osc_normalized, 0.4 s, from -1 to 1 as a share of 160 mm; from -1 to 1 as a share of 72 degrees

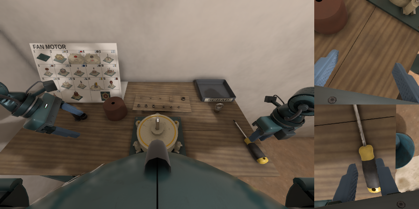R 310 -392 62, -1 0 -100, 11 -99 0, 30. L 335 290 131, 14 -49 -86, -95 -30 2, 88. Base. Head 0 49. Camera 107 0 491, 66 0 -75, 0 -100 0

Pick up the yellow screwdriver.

[0.005, -0.001, -0.020, 0.000, 0.000, 0.000, 0.34, 0.000, 0.000, 0.000, 0.000, 0.000, 0.000, -0.60, 0.000, 0.000, 0.000, 0.000, 0.000]
